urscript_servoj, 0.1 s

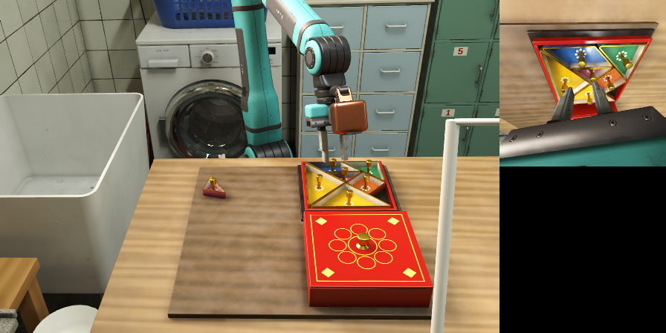R joints -31 -22 125 -4 55 11, 451 217 90, 35 14 -92, -36 93 0, 33. Camera 1447 227 705, -82 -17 -54, -18 98 -3
servoj([-0.5372, -0.3884, 2.1878, -0.0734, 0.9564, 0.1968])
rq_move(178)

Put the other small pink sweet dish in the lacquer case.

servoj([-0.3704, -0.4203, 2.1934, 0.0117, 0.9712, -0.0323])
